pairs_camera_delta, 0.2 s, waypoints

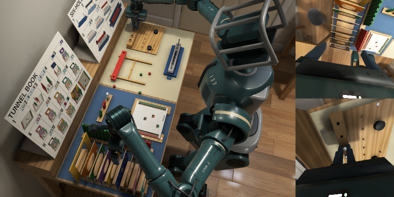R -68 -408 1701, -6 55 83, 96 25 -10, 12. L -93 170 1055, -3 54 84, 26 -81 53, 110. Base. Camera 2067, 4 -54 -84

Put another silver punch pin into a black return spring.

R: position x=+1 y=-11 z=-17 grip=-12 | L: position x=+0 y=+0 z=+0 | base forward=+0 left=+0 turn_left=+0.0
